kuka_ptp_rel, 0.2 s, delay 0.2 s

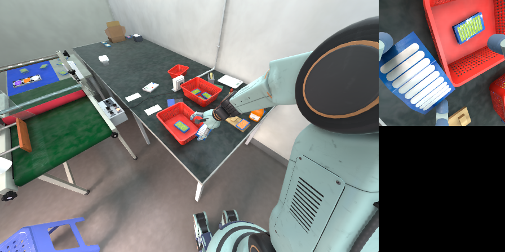R joints 2 12 119 51 29 -33, 474 82 209, 33 37 -87, 93 -26 25, 117, tips 0 -68 147, 56 32 147, -58 34 147. Torso joints 241. Base. Head -7 50. Camera 51 200 734, 64 -8 -77, -13 -99 0

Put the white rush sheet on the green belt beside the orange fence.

PTP_REL {A1 -0.09, A2 -0.07, A3 0.08, A4 -0.02, A5 -0.09, A6 0.07}
GRIP(116.3)
SET_base({forward -4.6, left 10.2, turn_left 1.46})
